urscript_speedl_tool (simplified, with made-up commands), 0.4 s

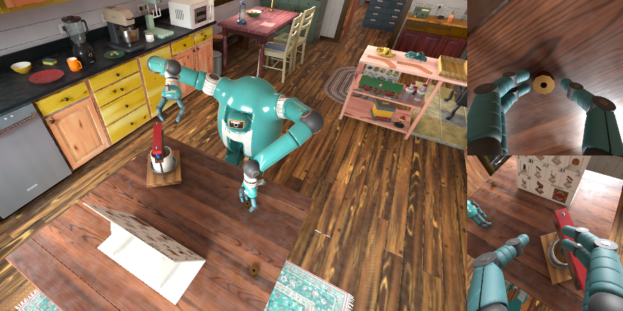R -263 658 959, -1 70 -71, -100 0 2, 50, tips 0 -34 145, 12 33 146, -12 33 146. L 98 964 725, 0 100 0, 44 0 -90, 47, tips 0 33 146, 12 -31 146, -12 -31 146. Base. Camera 1898, 2 67 74, 100 -3 0

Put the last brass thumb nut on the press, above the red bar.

right: speedl(in_tool([0.000, 0.000, 0.000, 0.00, 0.00, 0.00]), a=5)
right: rq_move(154)
right: set_thumb([0.000, 0.000, 0.000])
right: set_index([0.000, 0.000, 0.000])
right: set_middle([0.000, 0.000, 0.000])
left: speedl(in_tool([0.000, 0.000, 0.000, 0.00, 0.00, 0.00]), a=5)
left: rq_move(181)
left: set_thumb([0.000, -0.012, 0.000])
left: set_index([0.000, 0.013, 0.000])
left: set_middle([0.000, 0.012, -0.001])
set_base([0.000, 0.000, 0.000])
